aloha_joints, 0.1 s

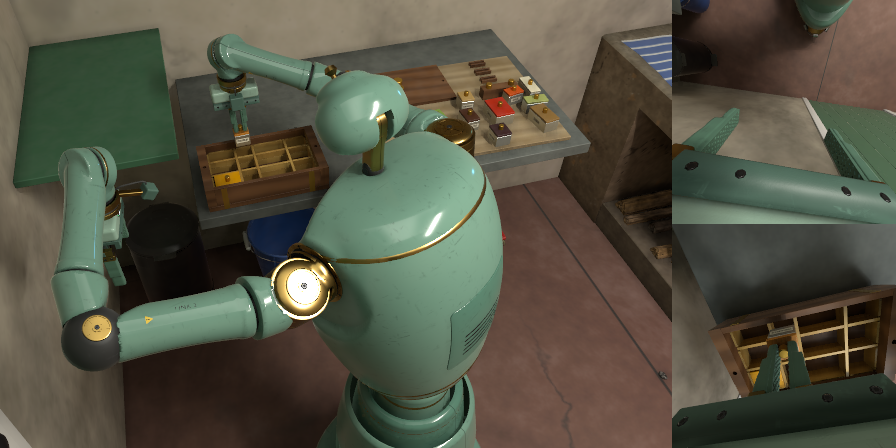R joints 99 14 -61 56 124 -141 -53, 655 -148 136, -1 0 -100, -57 -82 1, 12. L joints 138 67 -100 110 -120 133 -135, 455 349 228, 0 0 -100, -76 65 0, 110. Torso joints 201. Base. Camera -369 694 1124, 45 -53 -72, -77 -63 -2
[2.412, 1.178, -1.751, 1.920, -2.092, 2.319, -2.360, 1.00, 1.729, 0.245, -1.069, 0.981, 2.171, -2.467, -0.924, 0.11, 0.201, 0.000, 0.000, 0.000]

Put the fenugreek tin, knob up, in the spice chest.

[2.411, 1.179, -1.750, 1.920, -2.091, 2.319, -2.361, 1.00, 1.720, 0.246, -1.063, 0.986, 2.149, -2.454, -0.932, 0.00, 0.201, 0.000, 0.000, 0.000]
